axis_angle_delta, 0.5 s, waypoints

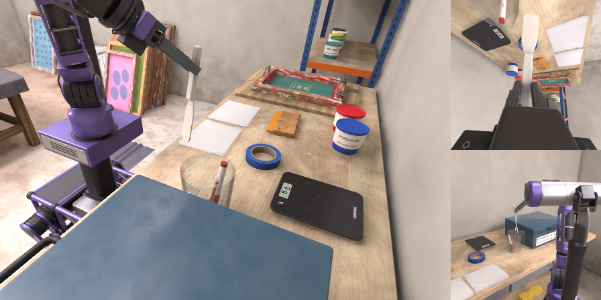R 496 -111 338, 37 66 -65, -87 49 0, 19. Camera 763 -552 493, -31 76 -57, 91 41 5

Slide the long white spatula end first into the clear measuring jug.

position: 2.3 -10.7 1.3; rotation: 0.58 -0.45 -0.68 24.8; gripper: 0.0
